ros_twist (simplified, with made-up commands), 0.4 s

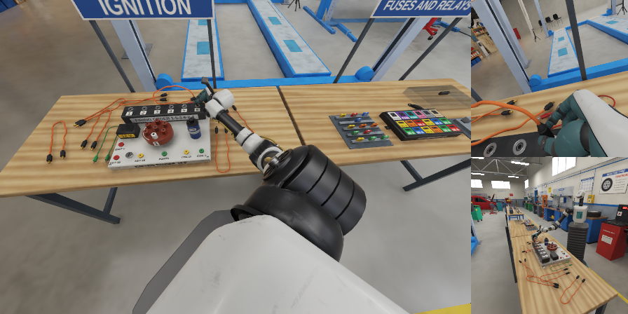R 627 -495 118, 71 41 -57, 50 -87 0, 2, tips 16 36 125, 15 61 125, 7 45 62, -10 43 56, -22 42 51. Base. Head -52 55. Camera 51 -62 640, 32 -45 -83, -79 -61 3

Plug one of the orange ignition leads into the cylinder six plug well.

twist: {linear: {x: -0.002, y: 0.006, z: 0.001}, angular: {x: 0.00, y: 0.00, z: 0.00}}
gripper: {position: 0.000}
thumb: {thumb_x: 0.000, thumb_y: -0.003, thumb_z: 0.000}
index: {index_x: -0.001, index_y: 0.002, index_z: 0.002}
middle: {middle_x: 0.000, middle_y: 0.000, middle_z: 0.000}
ring: {ring_x: 0.000, ring_y: 0.000, ring_z: 0.000}
little: {little_x: 0.000, little_y: 0.000, little_z: 0.000}
cmd_vel: {linear: {x: 0.000, y: 0.000}, angular: {z: 0.000}}
head: {pan: 0.00, tilt: 0.00}
